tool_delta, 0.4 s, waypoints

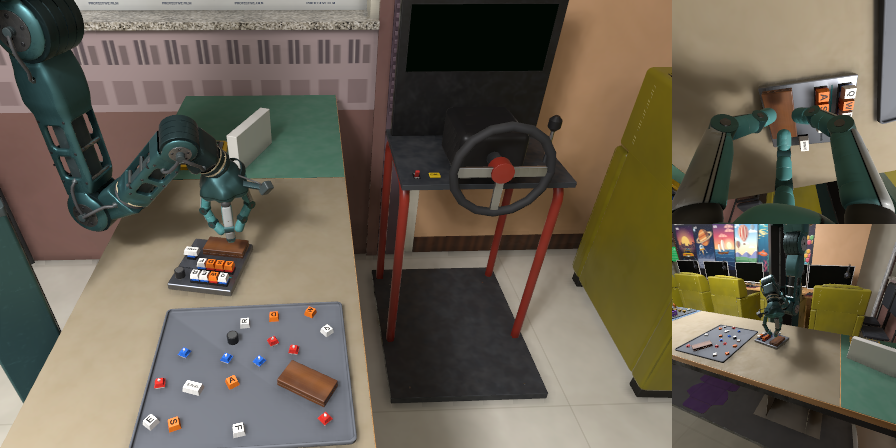R -213 617 834, 0 100 1, -73 1 -68, 23, tips 0 -20 152, 17 10 152, -17 10 153. Base. Camera 1495, 0 58 81, 100 -1 0

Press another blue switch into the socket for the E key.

R594574499500501563501t500500500i501501500m500500500 B501500500
